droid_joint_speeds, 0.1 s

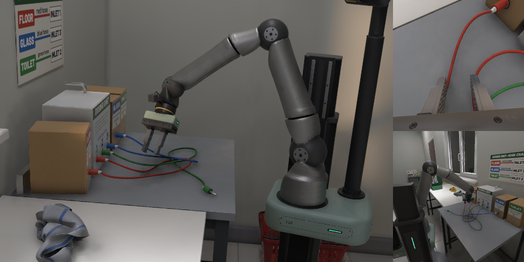R joints 108 19 23 111 37 50 -102, 180 -476 95, 57 -9 -82, -14 -99 1, 34. Torso joints 332. Base. Camera 1587 113 615, -91 -29 -28, -31 95 6

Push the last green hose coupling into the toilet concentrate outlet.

[0.02, -0.03, 0.09, 0.05, -0.31, 0.55, -0.59, 0.69, 0.000, 0.000, 0.000, 0.00]
